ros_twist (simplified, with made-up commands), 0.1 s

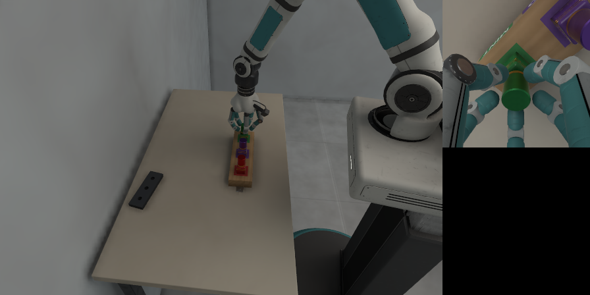R 488 -151 96, 0 0 -100, 100 1 0, 35, tips 0 -26 146, 24 -8 146, 15 21 147, -16 20 146, -25 -8 147. Base. Camera 322 670 771, 22 -69 -68, -96 -29 -2

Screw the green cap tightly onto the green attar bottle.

twist: {linear: {x: -0.001, y: 0.003, z: 0.002}, angular: {x: 0.01, y: 0.01, z: 1.97}}
gripper: {position: 0.036}
thumb: {thumb_x: 0.000, thumb_y: 0.000, thumb_z: 0.000}
index: {index_x: 0.000, index_y: 0.000, index_z: 0.000}
middle: {middle_x: 0.000, middle_y: 0.000, middle_z: 0.000}
ring: {ring_x: 0.000, ring_y: 0.000, ring_z: 0.000}
little: {little_x: 0.000, little_y: 0.000, little_z: 0.000}
cmd_vel: {linear: {x: 0.000, y: 0.000}, angular: {z: 0.00}}
